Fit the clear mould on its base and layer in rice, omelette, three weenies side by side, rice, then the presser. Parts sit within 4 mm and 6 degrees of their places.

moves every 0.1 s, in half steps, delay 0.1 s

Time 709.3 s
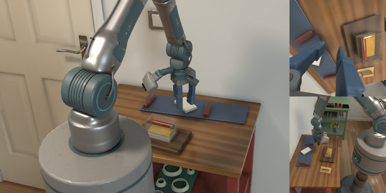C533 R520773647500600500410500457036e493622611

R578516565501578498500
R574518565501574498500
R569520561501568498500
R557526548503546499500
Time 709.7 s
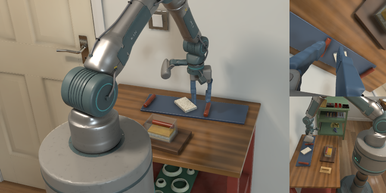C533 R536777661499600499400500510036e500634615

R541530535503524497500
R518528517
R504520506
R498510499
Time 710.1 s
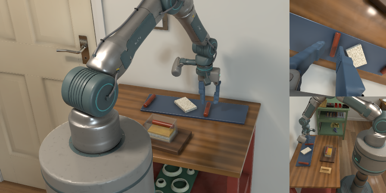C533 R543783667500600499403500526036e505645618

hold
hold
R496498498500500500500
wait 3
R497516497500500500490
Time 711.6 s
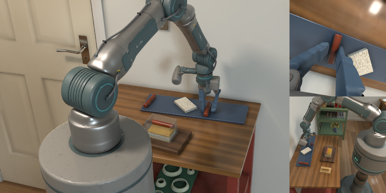C533 R543792667500600500403500526026e507652621

hold
R498498499
hold
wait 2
R495472496
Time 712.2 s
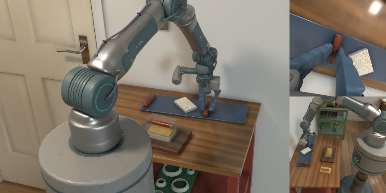C533 R544792667500600500403500526017e507652621

R488448488502496501500
R463436465502482501500
R434444438500464500500
R418450425500444500500
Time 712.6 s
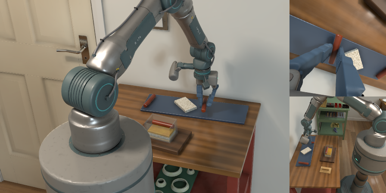C533 R539783663500600500402500518017e505643618

R413458420500430500500
R414462419500424500500
R414464419497422501500
R414464419497422501500
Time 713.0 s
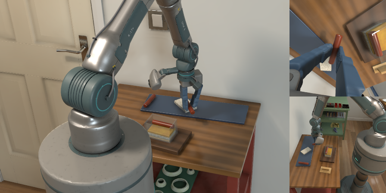C533 R522775647500600501405501469017e497626612

R412466418497424501500
R412468418499424502500
R415474421499428502500
R424486430499444502500
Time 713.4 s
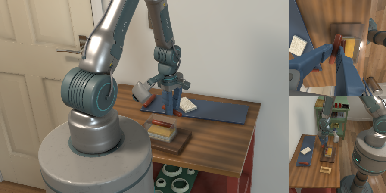C533 R505768630500600501435501424017e489614605

R436500442497464501500
R460512462497482501500
R481520480
R494514493
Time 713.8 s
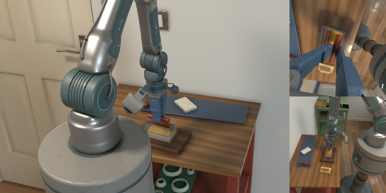C533 R494769620500600500455500411017e484610604

hold
hold
hold
R496504498
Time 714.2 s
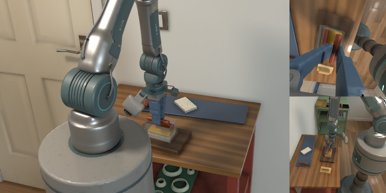C533 R494770620499600500454499411017e485612605

R496510498501502498500
R498510499
R498502499
hold
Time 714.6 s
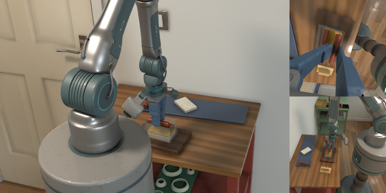C533 R494772620500600500454500411017e486613607

hold
hold
R498498499500500500506
hold
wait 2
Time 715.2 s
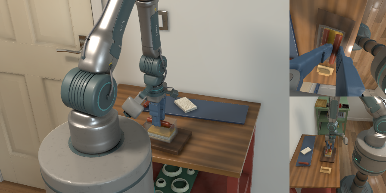C533 R493772620500600500454500411017e485614607

hold
hold
hold
hold
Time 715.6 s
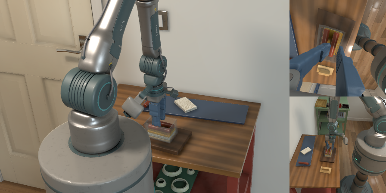C533 R493772620500600500454500411023e485614607

hold
hold
hold
R496484514500504500514
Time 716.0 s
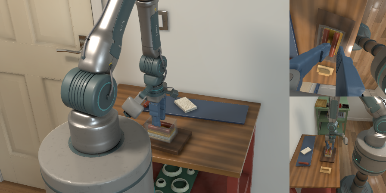C533 R493772620500600500454500411023e485614607

R492474536500512500500
R489478572501534498500
R484494601501558498500
R482504615500576500500
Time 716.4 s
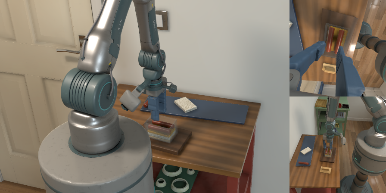C533 R492769627500600500444500417037e481612607

R481508617502584501500
R482508615502586501500
R482508615503586499500
R483510618503586499500
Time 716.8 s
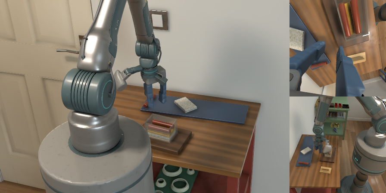C533 R489771651500600499408500460037e475618617

R481512617503586499500
R482516615503584499500
R485522610503578499500
R488534589504556500500
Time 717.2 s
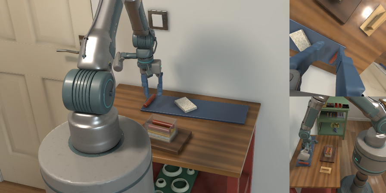C533 R486774676501600499402501520037e471629627

R490542564504532502500
R494538532
R500530509
R501516498503500499500
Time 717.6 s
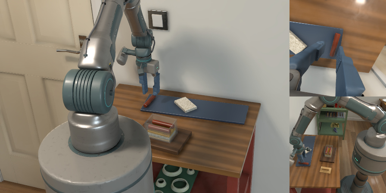C533 R483782690500600499412501547037e469641634

hold
hold
hold
hold
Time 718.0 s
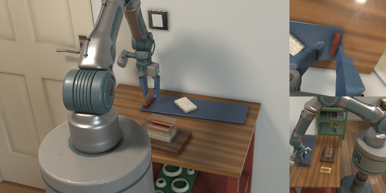C533 R484784690500600500412500547037e470642635

hold
R499518497500500500490
R499536497500498500500
R499540497
R501528498502500501500
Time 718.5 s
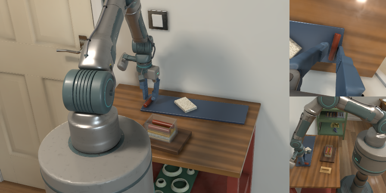C533 R484789690500600500411501546027e470645636

R502514496
R504502495
hold
hold
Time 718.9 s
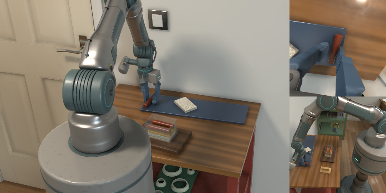C533 R484792690500600500411500546027e471648637

hold
R498498499500500500488
hold
hold
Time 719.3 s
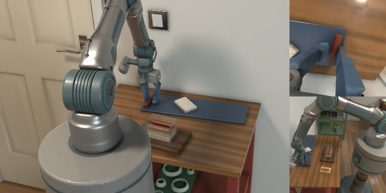C533 R484792690500600500411500546027e471648637

hold
hold
hold
hold
hold
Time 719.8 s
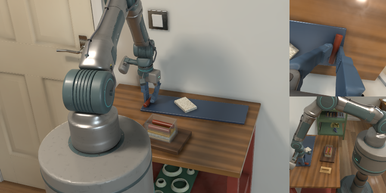C533 R484792690500600500411500546016e471648637

R499472493
R500448485500496500500
R507436451500478500500
R513444415500456500500
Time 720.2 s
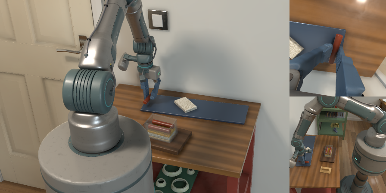C533 R485786688500600500410500544016e471644635

R518452394500434500500
R520458390498420499500
R518464389498412499500
R518466389498412499500
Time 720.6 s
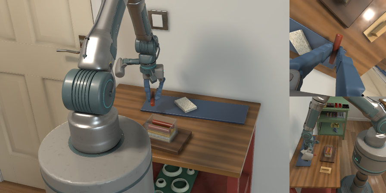C533 R488776667500600501400500497016e474629626

R519466388498412499500
R519464388498412499500
R517468387497412501500
R517474391497416501500
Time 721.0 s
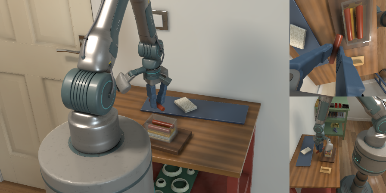C533 R493769645500600501421501438016e478617614

R515486401498434499500
R514500418498456499500
R506514448498478499500
R502520477
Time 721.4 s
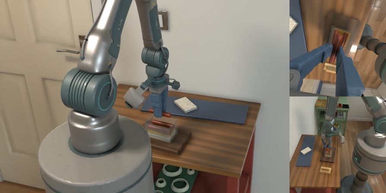C533 R496768626500600501454501411016e483611605

R499514493
hold
hold
hold
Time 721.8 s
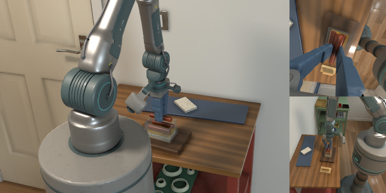C533 R496771625500600500455500411016e485613606

R498508499
R498518499498502499500
R498518499
R498512499
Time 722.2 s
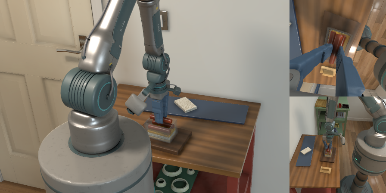C533 R496773625500600499454499411016e486615608

hold
hold
hold
R496498498500500500506
hold
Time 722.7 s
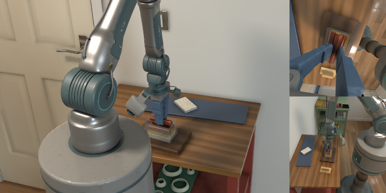C533 R496774625500600499454499411016e486616609

hold
R499498497
hold
hold
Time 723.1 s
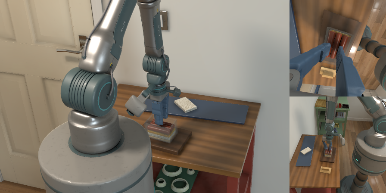C533 R496774625500600499454499411022e486616609

hold
hold
R501478507500500500540
R507462523500504500540
R523468555499516502540
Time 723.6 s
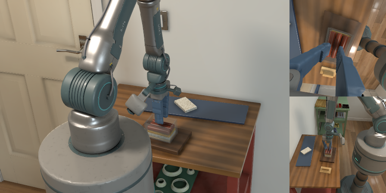C533 R497772626500600499454499411027e486615608

R535492582497528503529
R541510598494536504500
R540516600493538506500
R540516595495540506500
